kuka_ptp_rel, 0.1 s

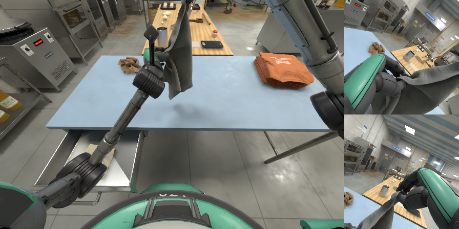R joints 77 37 -48 115 27 -66 58, 583 -46 1277, 65 32 -69, 71 7 70, 0, tips 16 44 122, 21 58 125, 4 55 124, -13 53 122, -28 55 109. L joints 30 11 -37 120 -25 -69 123, 567 19 1126, 77 -61 -20, -62 -78 -1, 1, tips 15 -43 122, 22 -59 125, 5 -58 125, -13 -54 122, -27 -56 109. Torso joints 286. Base. Head 0 48. Camera 113 0 1333, 61 0 -80, 0 -100 0

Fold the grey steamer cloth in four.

R: PTP_REL {A1 0.05, A2 -0.03, A3 0.02, A4 -0.03, A5 0.03, A6 -0.02, A7 -0.03}
L: PTP_REL {A1 0.08, A2 0.12, A3 -0.14, A4 0.03, A5 -0.01, A6 -0.08, A7 0.17}
L: GRIP(0.0)
